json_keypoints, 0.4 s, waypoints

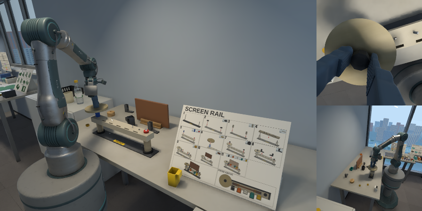R 298 272 194, 1 -1 -100, -35 -94 1, 32. Base. Camera -81 -910 588, 55 77 -34, 80 -60 -7
{"arm": {"points": [297.3, 273.1, 313.9, 307.2, 296.3, 193.7, 289.1, 247.2, 194.1]}, "base": [0.0, 0.0, 0.000]}

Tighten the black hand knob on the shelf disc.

{"arm": {"points": [287.5, 284.7, 314.6, 307.5, 289.1, 194.6, 267.1, 280.1, 194.7]}, "base": [-0.1, -0.1, 0.000]}
